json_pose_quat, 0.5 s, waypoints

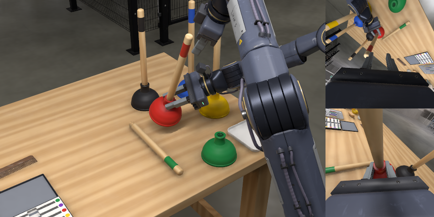R 705 -42 122, 66 63 -40, 75 -55 38, 31. L 530 21 399, 55 -11 -83, -37 85 -36, 37. Camera -97 790 869, 59 -59 -56, -72 -69 -3
{"right": {"position": [0.705, -0.042, 0.122], "rotation": [0.093, -0.693, -0.467, -0.541], "gripper": 0.031}, "left": {"position": [0.530, 0.021, 0.399], "rotation": [0.263, -0.238, 0.926, -0.129], "gripper": 0.037}}

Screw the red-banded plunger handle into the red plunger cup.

{"right": {"position": [0.694, -0.095, 0.107], "rotation": [0.140, -0.814, -0.306, -0.474], "gripper": 0.022}, "left": {"position": [0.545, 0.035, 0.309], "rotation": [0.177, -0.526, 0.813, -0.176]}}
